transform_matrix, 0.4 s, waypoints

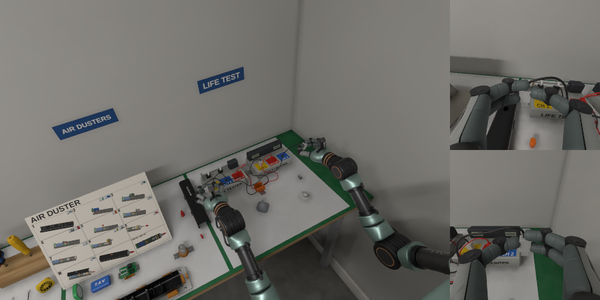R 788 -228 960, 98 -1 -17, 0 -100 6, 7, tips 0 -14 130, 12 7 129, -12 13 132. L 789 256 960, 98 5 -17, 5 -100 1, 5, tips 0 15 129, 12 -1 130, -12 -13 130. Base. Camera 99 391 1731, 71 -25 -65, -43 -90 -12
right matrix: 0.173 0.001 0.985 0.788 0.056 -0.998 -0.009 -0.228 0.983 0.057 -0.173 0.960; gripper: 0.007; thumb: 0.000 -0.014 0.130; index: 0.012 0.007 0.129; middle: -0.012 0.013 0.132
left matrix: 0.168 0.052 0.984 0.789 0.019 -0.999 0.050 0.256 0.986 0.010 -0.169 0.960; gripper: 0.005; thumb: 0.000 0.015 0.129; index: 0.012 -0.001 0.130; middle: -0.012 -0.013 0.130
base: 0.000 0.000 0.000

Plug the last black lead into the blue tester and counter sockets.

right matrix: 0.173 0.001 0.985 0.788 0.055 -0.998 -0.008 -0.207 0.983 0.056 -0.173 0.921; gripper: 0.000; thumb: 0.000 0.001 0.121; index: 0.012 0.000 0.125; middle: -0.012 -0.001 0.124
left matrix: 0.167 0.052 0.985 0.789 0.019 -0.999 0.049 0.222 0.986 0.010 -0.168 0.921; gripper: 0.000; thumb: 0.000 0.001 0.120; index: 0.012 0.008 0.123; middle: -0.012 -0.001 0.124
